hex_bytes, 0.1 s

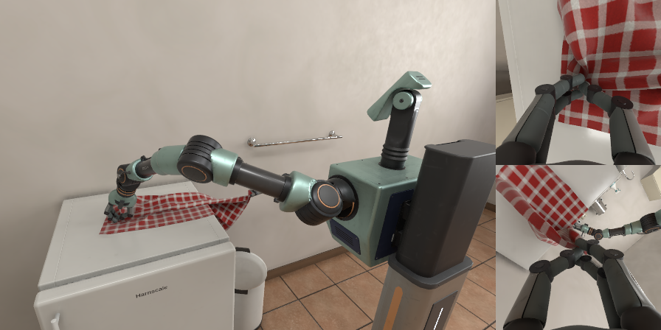R 43 559 1119, -80 0 -60, 46 -65 -61, 0, tips 0 -1 142, 12 3 148, -12 -8 142. L -464 548 853, -45 86 24, 88 39 26, 0, tips 0 9 144, 12 1 146, -12 1 144. Camera 1419, 1 35 94, 100 -4 0

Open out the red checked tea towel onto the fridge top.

81881D8177E0819803FF58008008008008008008008008007B28037E47B27E27FAFFF800800800800800800800800800
